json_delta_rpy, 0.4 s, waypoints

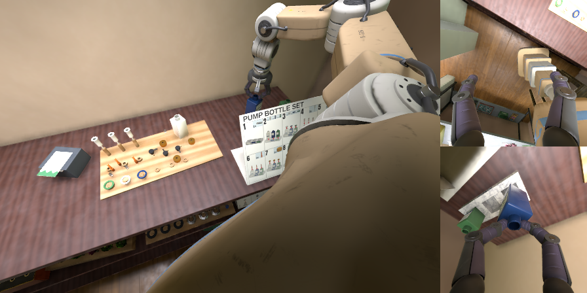R 364 -631 1000, 11 -23 -97, 91 42 1, 19, tips 0 -17 145, 0 18 146. L 355 311 1280, 0 0 -100, 0 -100 0, 126, tips 0 75 146, 0 -74 147. Base. Head -48 53. Camera 65 -57 1468, 40 -44 -80, -74 -67 0

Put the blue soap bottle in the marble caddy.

{"right": {"position": {"x": -44.7, "y": -73.5, "z": -9.5}, "rotation": {"roll": -0.6, "pitch": 0.2, "yaw": -29.4}, "grip": 0.04, "thumb": {"thumb_x": 0.0, "thumb_y": 14.6, "thumb_z": -5.8}, "index": {"index_x": 0.0, "index_y": -21.3, "index_z": -9.0}}, "left": {"position": {"x": 0.2, "y": 0.1, "z": 0.1}, "rotation": {"roll": 0.0, "pitch": -0.1, "yaw": 0.0}}, "base": {"forward": 0.3, "left": -0.2, "turn_left": 0.0}}
